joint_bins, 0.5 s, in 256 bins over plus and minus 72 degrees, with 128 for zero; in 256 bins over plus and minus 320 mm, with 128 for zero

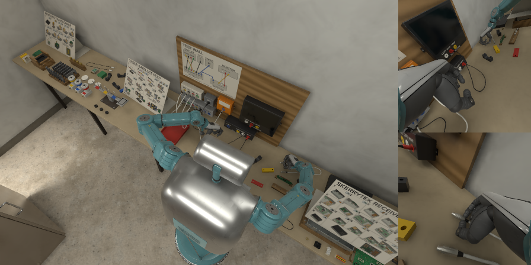R joints 61 27 -79 30 125 -38 -42, 599 -251 -4, -12 32 -94, 93 36 0, 3, tips 18 33 106, 18 58 108, 6 43 74. L joints 54 68 -62 121 74 -49 22, 413 202 184, -14 -23 -96, -84 54 0, 10, tips 17 -29 106, 18 -65 108, 6 -43 74. Torso joints 366. Base. Camera -270 -121 1418, 45 29 -84, 55 -83 1

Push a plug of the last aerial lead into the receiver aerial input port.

128 128 128 128 128 128 128 0 129 135 123 130 122 123 128 128 127 128 128 128 128 128 128 128 28 128 128 128 128 128 128 128 128 128 128 128 128 128
